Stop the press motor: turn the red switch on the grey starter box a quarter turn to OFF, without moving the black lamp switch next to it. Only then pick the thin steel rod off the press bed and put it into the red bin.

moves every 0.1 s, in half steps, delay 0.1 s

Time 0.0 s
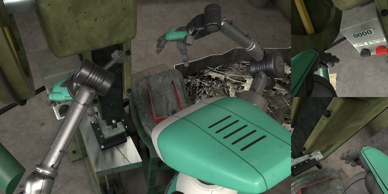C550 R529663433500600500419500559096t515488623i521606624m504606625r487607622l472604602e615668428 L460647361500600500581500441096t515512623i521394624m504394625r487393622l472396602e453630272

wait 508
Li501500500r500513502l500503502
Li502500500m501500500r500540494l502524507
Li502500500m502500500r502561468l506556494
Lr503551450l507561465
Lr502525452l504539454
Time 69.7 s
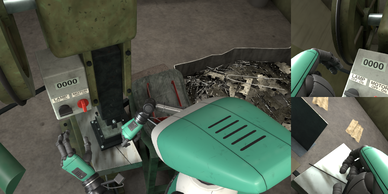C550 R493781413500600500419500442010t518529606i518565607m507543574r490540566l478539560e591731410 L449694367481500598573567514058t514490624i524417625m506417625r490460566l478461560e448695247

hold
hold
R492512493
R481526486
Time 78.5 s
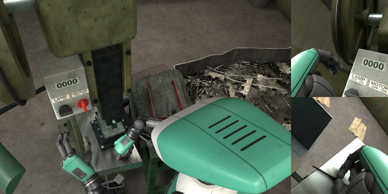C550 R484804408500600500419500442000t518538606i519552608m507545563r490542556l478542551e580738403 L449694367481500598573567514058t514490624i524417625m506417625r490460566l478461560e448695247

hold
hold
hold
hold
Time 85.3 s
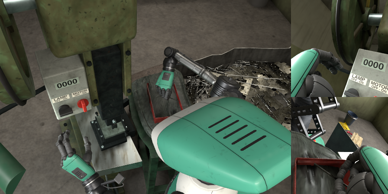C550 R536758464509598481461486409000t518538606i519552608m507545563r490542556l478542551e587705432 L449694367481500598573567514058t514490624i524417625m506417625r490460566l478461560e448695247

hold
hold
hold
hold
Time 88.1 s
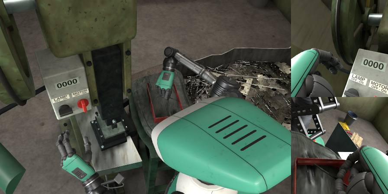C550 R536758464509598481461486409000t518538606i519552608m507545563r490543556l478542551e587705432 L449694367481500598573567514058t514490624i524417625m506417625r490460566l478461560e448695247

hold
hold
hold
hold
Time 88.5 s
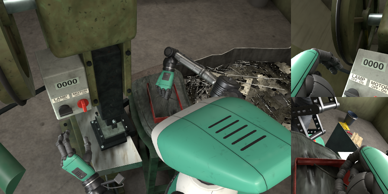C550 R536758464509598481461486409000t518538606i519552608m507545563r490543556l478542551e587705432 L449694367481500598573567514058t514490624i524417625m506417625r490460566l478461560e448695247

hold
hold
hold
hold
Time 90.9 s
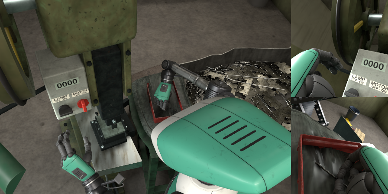C550 R535777463509598482460487409000t518538606i519552607m507545563r490543556l478542551e580710430 L449694367481500598573567514058t514490624i524417625m506417625r490460566l478461560e448695247

hold
hold
hold
hold
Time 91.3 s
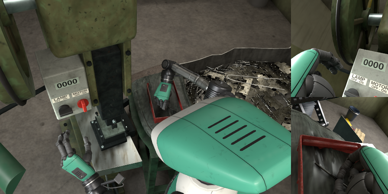C550 R535777463509598482460487409000t518537606i519551608m507545563r490543556l478542551e580710430 L449694367481500598573567514058t514490624i524417625m506417625r490460566l478461560e448695247

hold
hold
hold
hold
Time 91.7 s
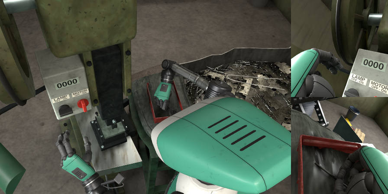C550 R535777463509598482460487409000t518537606i519551608m507545563r490543556l478542551e580710430 L449694367481500598573567514058t514490624i524417625m506417625r490460566l478461560e448695247

hold
hold
hold
hold
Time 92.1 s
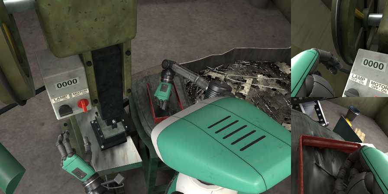C550 R535777463509598482460487409000t518537606i519551608m507545563r490543556l478542551e580710430 L449694367481500598573567514058t514490624i524417625m506417625r490460566l478461560e448695247

hold
hold
hold
hold
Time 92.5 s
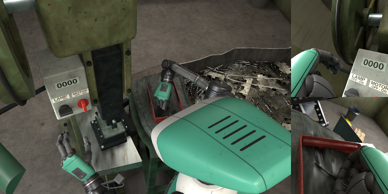C550 R535777463509598482460487409000t518537606i519551608m507545563r490543556l478542551e580710430 L449694367481500598573567514058t514490624i524417625m506417625r490460566l478461560e448695247

hold
hold
hold
hold
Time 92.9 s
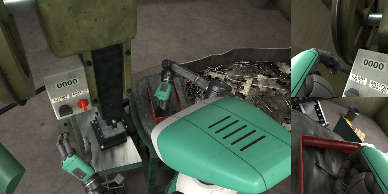C550 R535777463509598482460487409000t518537606i519551608m507545563r490543556l478542551e580710430 L449694367481500598573567514058t514490624i524417625m506417625r490460566l478461560e448695247

hold
hold
hold
hold
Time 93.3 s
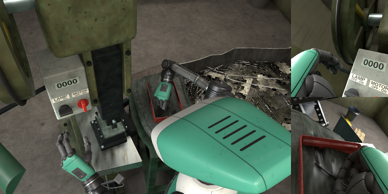C550 R535777463509598482460487409000t518537606i519551608m507545563r490543556l478542551e580710430 L449694367481500598573567514058t514490624i524417625m506417625r490460566l478461560e448695247

hold
hold
hold
hold
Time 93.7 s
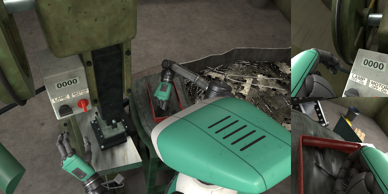C550 R535777463509598482460487409000t518537606i519551608m507545563r490543556l478542551e580710430 L449694367481500598573567514058t514490624i524417625m506417625r490460566l478461560e448695247

hold
hold
hold
hold
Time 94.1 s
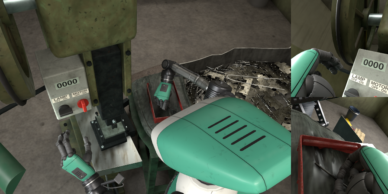C550 R535777463509598482460487409000t518537606i519551608m507545563r490543556l478542551e580710430 L449694367481500598573567514058t514490624i524417625m506417625r490460566l478461560e448695247

hold
hold
Rt500503498i500499498m500500502r500499502l500499501
Rt500498500i499506499m499499507r500498506l501498505
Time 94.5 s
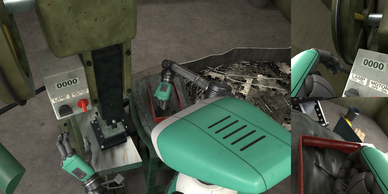C550 R535777463509598482460487409000t518537606i519551608m507545563r490543556l478542551e580710430 L449694367481500598573567514058t514490624i524417625m506417625r490460566l478461560e448695247

Rt500494500i499510500r500497507l501497507
Rt500493501i499510501r500499507l501498507
Rt500493501i499506501m500500502
Rt499494501m500500502r500500502
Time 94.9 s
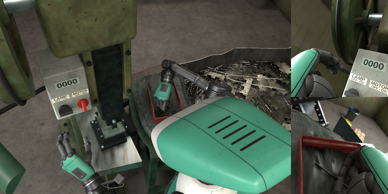C550 R535777463509598482460487409002t518535605i518560607m506544570r490540563l479539557e580710430 L449694367481500598573567514058t514490624i524417625m506417625r490460566l478461560e448695247

Rt500494501m500500502r500500502
R503496503500502500500t499495502m500500502
R505474507503508500500t499495502m500500502r500500501
R508448515504514501500m500500502
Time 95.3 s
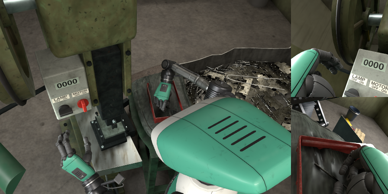C550 R535776463509598482460488409007t518532605i518563608m506543572r490540566l479539559e581710430 L449694367481500598573567514058t514490624i524417625m506417625r490460566l478461560e448695247

R512420526509522502500t500501500m500500502
R517404536510530504500t500503500
R521400545513534503500
R525404554514534505500
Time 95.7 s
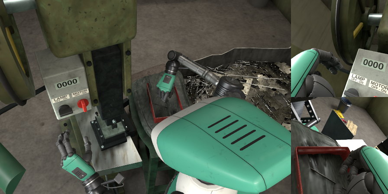C550 R537762468506599487447492416008t517530607i518563608m506543574r490540566l479539559e592704432 L449694367481500598573567514058t514490624i524417625m506417625r490460566l478461560e448695247

R525410559514536505500
R524420561514534505500
R520440550511526502500
R514462533507518501500
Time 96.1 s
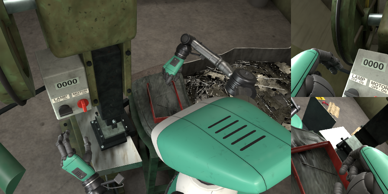C550 R542744480501600496428498431007t517531607i518563608m506543574r490540566l479539559e601695432 L449694367481500598573567514058t514490624i524417625m506417625r490460566l478461560e448695247

R507482517
hold
hold
hold
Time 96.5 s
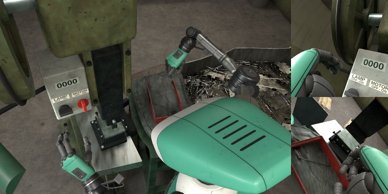C550 R544739485500600499423500437007t517531607i518563608m506543574r490540566l479539559e602692433 L449694367481500598573567514058t514490624i524417625m506417625r490460566l478461560e448695247

hold
hold
hold
hold
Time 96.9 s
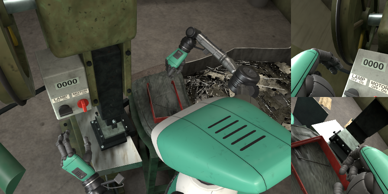C550 R544739485500600500423500437007t517531607i518563608m506543574r490540566l479539559e602692433 L449694367481500598573567514058t514490624i524417625m506417625r490460566l478461560e448695247

hold
hold
hold
hold
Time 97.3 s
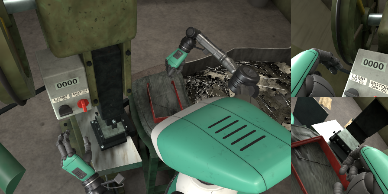C550 R544739485500600499423500437007t517531607i518563608m506543574r490540566l479539559e602692433 L449694367481500598573567514058t514490624i524417625m506417625r490460566l478461560e448695247

hold
hold
hold
hold
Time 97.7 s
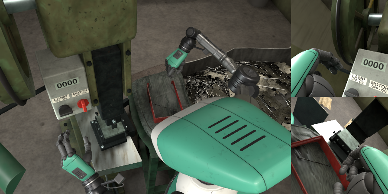C550 R544739485500600499423500437007t517531607i518563608m506543574r490540566l479539559e602692433 L449694367481500598573567514058t514490624i524417625m506417625r490460566l478461560e448695247

hold
hold
hold
hold
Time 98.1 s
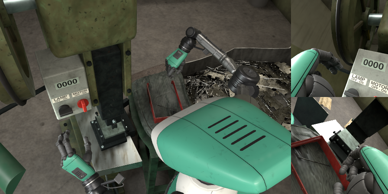C550 R544739485500600499423500437007t517531607i518563608m506543574r490540566l479539559e602692433 L449694367481500598573567514058t514490624i524417625m506417625r490460566l478461560e448695247

hold
hold
hold
hold
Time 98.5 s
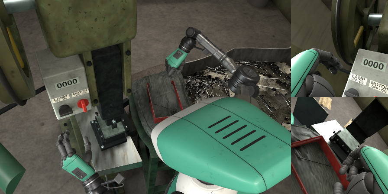C550 R544739485500600499423500437007t517531607i518563608m506543574r490540566l479539559e602692433 L449694367481500598573567514058t514490624i524417625m506417625r490460566l478461560e448695247

hold
hold
hold
hold
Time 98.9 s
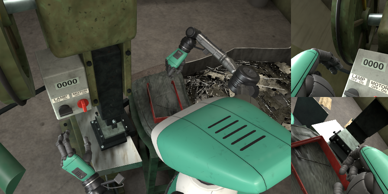C550 R544739485500600499423500437007t517531607i518563608m506543574r490540566l479539559e602692433 L449694367481500598573567514058t514490624i524417625m506417625r490460566l478461560e448695247

hold
hold
hold
hold
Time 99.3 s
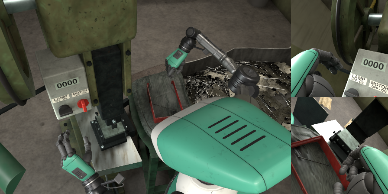C550 R544739485500600499423500437007t517531607i518563608m506543574r490540566l479539559e602692433 L449694367481500598573567514058t514490624i524417625m506417625r490460566l478461560e448695247

hold
hold
hold
hold
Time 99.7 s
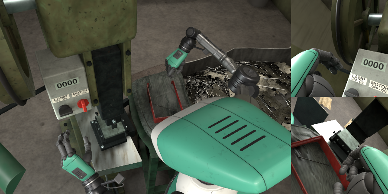C550 R544739485500600499423500437007t517531607i518563608m506543574r490540566l479539559e602692433 L449694367481500598573567514058t514490624i524417625m506417625r490460566l478461560e448695247

hold
hold
hold
hold
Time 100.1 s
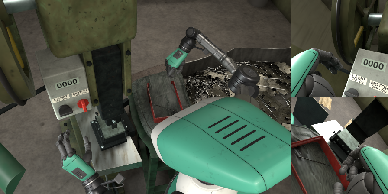C550 R544739485500600499423500437007t517531607i518563608m506543574r490540566l479539559e602692433 L449694367481500598573567514058t514490624i524417625m506417625r490460566l478461560e448695247

hold
hold
hold
hold
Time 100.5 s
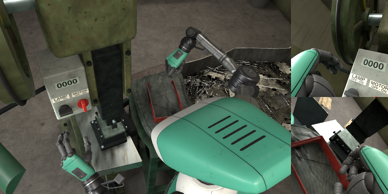C550 R544739485500600499423500437007t517531607i518563608m506543574r490540566l479539559e602692433 L449694367481500598573567514058t514490624i524417625m506417625r490460566l478461560e448695247

hold
hold
hold
hold
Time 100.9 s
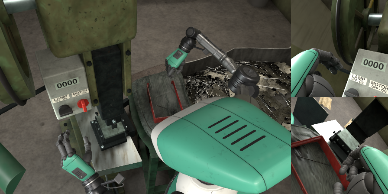C550 R544739485500600499423500437007t517531607i518563608m506543574r490540566l479539559e602692433 L449694367481500598573567514058t514490624i524417625m506417625r490460566l478461560e448695247

hold
hold
hold
hold
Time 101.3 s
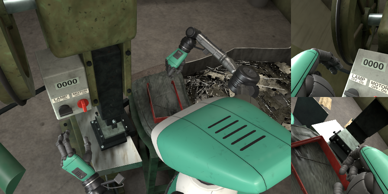C550 R544739485500600499423500437007t517531607i518563608m506543574r490540566l479539559e602692433 L449694367481500598573567514058t514490624i524417625m506417625r490460566l478461560e448695247

hold
hold
hold
hold
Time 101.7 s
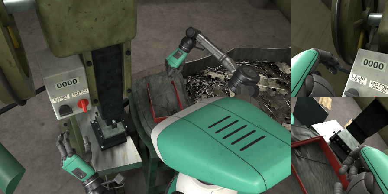C550 R544739485500600499423500437007t517531607i518563608m506543574r490540566l479539559e602692433 L449694367481500598573567514058t514490624i524417625m506417625r490460566l478461560e448695247

hold
hold
hold
hold
